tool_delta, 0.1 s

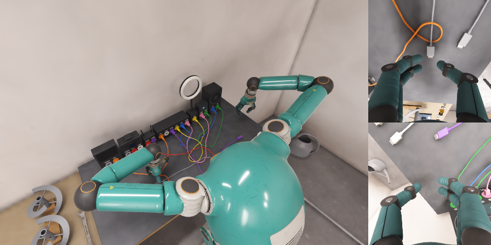R 331 850 895, -2 99 13, -99 0 -16, 34, tips 0 -26 146, 12 25 146, -12 25 147. L -205 921 486, -12 99 -4, 56 3 -83, 29, tips 0 24 145, 12 -23 146, -12 -23 147. Base. Camera 994, -4 72 69, 100 6 0

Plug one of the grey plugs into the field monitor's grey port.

R500500500500500500501t500500500i500499501m500500500 L503500509500500499501t500500500i500500500m500500500
